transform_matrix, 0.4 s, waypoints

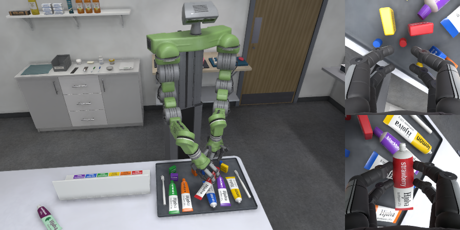R 572 -191 101, 33 41 -85, 88 20 43, 30, tips 18 -21 146, 18 24 146, -18 27 146, -18 -24 146. L 441 -91 66, 0 0 -100, 31 -95 0, 28, tips 18 21 147, 18 -22 147, -18 -22 147, -18 21 146. Base. Camera 1247 -691 1005, -76 34 -55, 41 91 -1
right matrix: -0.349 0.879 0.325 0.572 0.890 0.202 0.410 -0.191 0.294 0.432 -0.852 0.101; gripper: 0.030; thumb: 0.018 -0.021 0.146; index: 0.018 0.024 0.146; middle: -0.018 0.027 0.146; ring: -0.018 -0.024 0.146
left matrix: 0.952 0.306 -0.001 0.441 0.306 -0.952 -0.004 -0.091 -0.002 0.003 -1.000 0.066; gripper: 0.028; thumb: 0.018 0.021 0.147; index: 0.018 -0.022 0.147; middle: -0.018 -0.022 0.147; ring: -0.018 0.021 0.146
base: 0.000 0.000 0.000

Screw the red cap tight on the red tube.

right matrix: 0.050 0.844 0.534 0.585 0.684 -0.418 0.597 -0.149 0.728 0.335 -0.598 0.128; gripper: 0.015; thumb: 0.018 -0.011 0.143; index: 0.018 0.008 0.141; middle: -0.018 0.011 0.141; ring: -0.018 -0.008 0.141
left matrix: 0.952 0.305 0.000 0.441 0.305 -0.952 -0.003 -0.092 -0.001 0.003 -1.000 0.066; thumb: 0.019 0.021 0.147; index: 0.018 -0.022 0.146; ring: -0.018 0.021 0.147
